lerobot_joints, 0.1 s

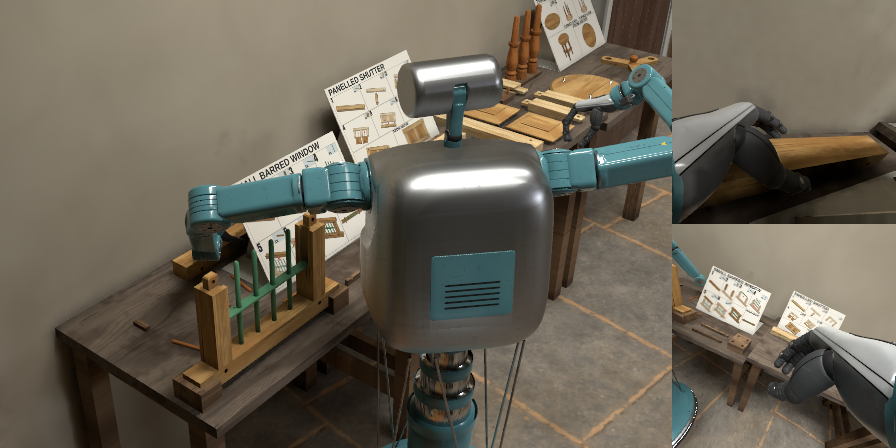R joints 63 105 -43 105 141 -73 -32, 359 -403 353, -14 33 -93, 77 63 10, 23, tips 15 28 125, 24 66 125, 6 66 125. L joints 54 77 -96 80 84 25 73, 515 488 46, 58 -63 -53, -74 -68 0, 74, tips 15 -2 125, 21 -92 125, 4 -91 125. Torso joints 271. Base. Camera -1639 504 1387, 84 -12 -52, -14 -99 0
{"right_j1.pos": 62.8, "right_j2.pos": 105.4, "right_j3.pos": -43.3, "right_j4.pos": 105.3, "right_j5.pos": 141.5, "right_j6.pos": -72.8, "right_j7.pos": -31.8, "right_grip.pos": 24, "right_thumb_x.pos": 15.1, "right_thumb_y.pos": 27.6, "right_thumb_z.pos": 124.6, "right_index_x.pos": 24.1, "right_index_y.pos": 66.0, "right_index_z.pos": 125.5, "right_middle_x.pos": 6.5, "right_middle_y.pos": 66.2, "right_middle_z.pos": 125.0, "left_j1.pos": 54.3, "left_j2.pos": 77.3, "left_j3.pos": -95.6, "left_j4.pos": 79.7, "left_j5.pos": 83.8, "left_j6.pos": 25.4, "left_j7.pos": 72.7, "left_grip.pos": 78, "left_thumb_x.pos": 15.5, "left_thumb_y.pos": -2.1, "left_thumb_z.pos": 124.7, "left_index_x.pos": 21.0, "left_index_y.pos": -91.6, "left_index_z.pos": 125.2, "left_middle_x.pos": 4.3, "left_middle_y.pos": -91.5, "left_middle_z.pos": 125.2, "t1.pos": 270.5, "forward.pos": 0.0, "left.pos": 0.0, "turn_left.pos": 0.0}

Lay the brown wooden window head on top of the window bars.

{"right_j1.pos": 62.8, "right_j2.pos": 105.4, "right_j3.pos": -43.3, "right_j4.pos": 105.3, "right_j5.pos": 141.5, "right_j6.pos": -72.7, "right_j7.pos": -31.9, "right_grip.pos": 25, "right_thumb_x.pos": 15.2, "right_thumb_y.pos": 27.4, "right_thumb_z.pos": 124.6, "right_index_x.pos": 24.1, "right_index_y.pos": 66.1, "right_index_z.pos": 125.5, "right_middle_x.pos": 6.5, "right_middle_y.pos": 66.3, "right_middle_z.pos": 125.0, "left_j1.pos": 53.8, "left_j2.pos": 74.8, "left_j3.pos": -94.6, "left_j4.pos": 78.7, "left_j5.pos": 87.0, "left_j6.pos": 24.8, "left_j7.pos": 69.2, "left_grip.pos": 78, "left_thumb_x.pos": 15.5, "left_thumb_y.pos": -1.8, "left_thumb_z.pos": 124.7, "left_index_x.pos": 20.7, "left_index_y.pos": -91.6, "left_index_z.pos": 125.2, "left_middle_x.pos": 4.3, "left_middle_y.pos": -91.3, "left_middle_z.pos": 125.2, "t1.pos": 270.5, "forward.pos": 0.0, "left.pos": 0.0, "turn_left.pos": 0.0}
